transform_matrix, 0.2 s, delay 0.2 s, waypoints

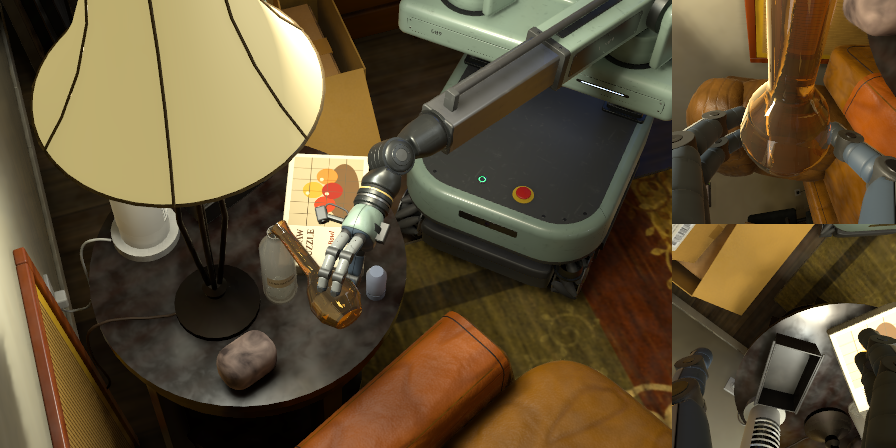R 521 -422 789, 0 0 -100, 0 100 0, 126, tips 0 -75 146, 12 74 147, -12 74 147. L 897 -71 784, 97 6 -25, -25 7 -96, 68, tips 0 46 146, 12 -39 147, -12 -40 147. Camera 1704 341 2279, -51 -26 -82, -44 90 -1
right matrix: -1.000 -0.002 0.003 0.521 -0.002 1.000 0.001 -0.422 -0.003 0.001 -1.000 0.789; gripper: 0.126; thumb: 0.000 -0.075 0.146; index: 0.012 0.074 0.147; middle: -0.012 0.074 0.147
left matrix: 0.043 -0.255 0.966 0.897 -0.995 0.074 0.064 -0.071 -0.088 -0.964 -0.250 0.784; gripper: 0.068; thumb: 0.000 0.046 0.146; index: 0.012 -0.039 0.147; middle: -0.012 -0.040 0.147

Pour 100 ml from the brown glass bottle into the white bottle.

right matrix: -1.000 -0.002 0.003 0.520 -0.002 1.000 0.000 -0.422 -0.003 0.000 -1.000 0.788
left matrix: 0.043 -0.255 0.966 0.896 -0.995 0.071 0.064 -0.071 -0.085 -0.964 -0.251 0.786; gripper: 0.054; thumb: 0.000 0.016 0.140; index: 0.012 -0.018 0.143; middle: -0.012 -0.019 0.143
